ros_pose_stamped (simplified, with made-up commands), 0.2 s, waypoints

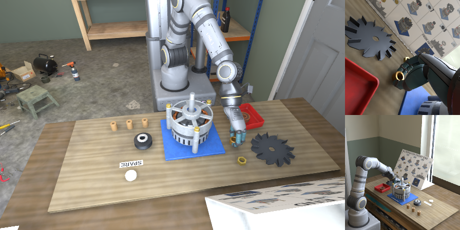R 512 128 29, 0 0 -100, 100 -1 0, 21, tips 13 22 104, 20 56 105, 5 56 105. Base. Camera 913 -127 527, -74 10 -67, 14 99 -1
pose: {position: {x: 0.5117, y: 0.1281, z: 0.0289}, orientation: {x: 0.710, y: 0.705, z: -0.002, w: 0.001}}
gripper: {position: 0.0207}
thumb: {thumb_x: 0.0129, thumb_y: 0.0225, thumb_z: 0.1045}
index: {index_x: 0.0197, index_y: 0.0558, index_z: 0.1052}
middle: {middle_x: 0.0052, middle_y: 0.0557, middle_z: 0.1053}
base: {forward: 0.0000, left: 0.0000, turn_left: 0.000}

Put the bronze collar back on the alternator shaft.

pose: {position: {x: 0.5122, y: 0.1281, z: 0.0432}, orientation: {x: 0.710, y: 0.705, z: -0.001, w: 0.001}}
gripper: {position: 0.0059}
thumb: {thumb_x: 0.0136, thumb_y: 0.0327, thumb_z: 0.1019}
index: {index_x: 0.0194, index_y: 0.0515, index_z: 0.1043}
middle: {middle_x: 0.0052, middle_y: 0.0496, middle_z: 0.1033}
base: {forward: -0.0001, left: 0.0001, turn_left: 0.000}
